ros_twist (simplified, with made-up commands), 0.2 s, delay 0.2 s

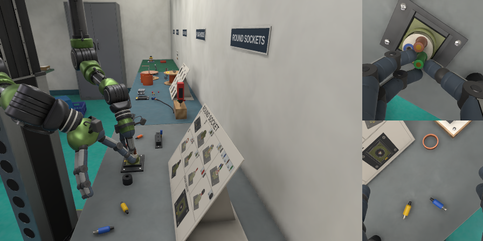R 491 -308 200, 55 -12 -83, -30 -95 -6, 126, tips 0 -75 146, 12 74 147, -12 74 147. L 375 9 75, -4 14 -99, 72 -68 -13, 4, tips 0 10 145, 12 -16 147, -12 -6 145. Base. Camera 777 -728 531, -23 90 -37, 97 24 0

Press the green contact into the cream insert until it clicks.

right_twist: {linear: {x: 0.000, y: 0.000, z: 0.000}, angular: {x: 0.00, y: 0.00, z: 0.00}}
right_gripper: {position: 0.126}
right_thumb: {thumb_x: 0.000, thumb_y: 0.000, thumb_z: 0.000}
right_index: {index_x: 0.000, index_y: 0.000, index_z: 0.000}
right_middle: {middle_x: 0.000, middle_y: 0.000, middle_z: 0.000}
left_twist: {linear: {x: -0.005, y: 0.006, z: 0.048}, angular: {x: -0.04, y: -0.02, z: 0.00}}
left_gripper: {position: 0.015}
left_thumb: {thumb_x: 0.000, thumb_y: 0.007, thumb_z: 0.000}
left_index: {index_x: 0.000, index_y: 0.011, index_z: -0.005}
left_middle: {middle_x: 0.000, middle_y: -0.009, middle_z: 0.005}
cmd_vel: {linear: {x: 0.000, y: 0.000}, angular: {z: 0.00}}
